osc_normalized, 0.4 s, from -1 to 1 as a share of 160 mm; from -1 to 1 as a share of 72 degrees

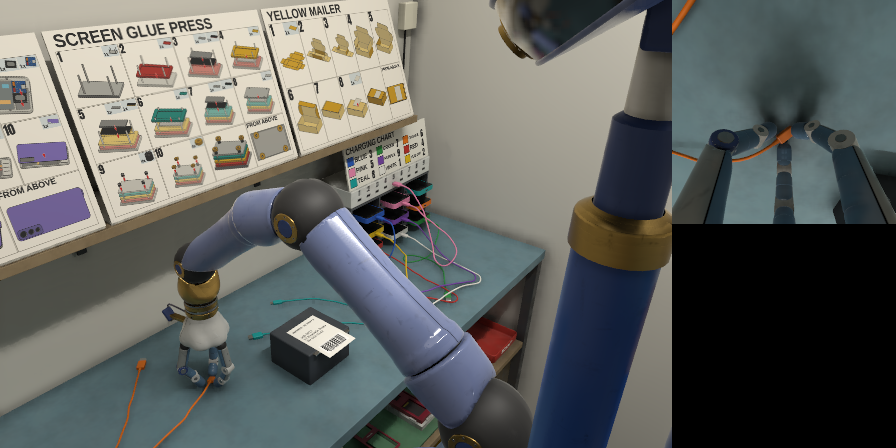R 597 24 17, -3 3 -100, -33 -94 -2, 20, tips 0 -18 147, 15 9 145, -15 9 147. Base. Camera -124 492 759, 58 -68 -45, -76 -65 0

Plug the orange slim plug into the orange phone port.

[0.000, 0.002, 0.001, 0.000, 0.000, 0.000, 0.79, 0.000, 0.031, 0.000, 0.006, 0.001, 0.006, 0.024, -0.017, 0.004, 0.000, 0.000, 0.000]
